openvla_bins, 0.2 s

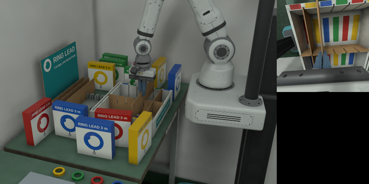R 18 5 1505, 1 89 46, -94 -14 30, 2. Base. Camera 772, 1 -90 -43

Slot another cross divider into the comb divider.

128 138 134 126 127 129 0 128 128 128
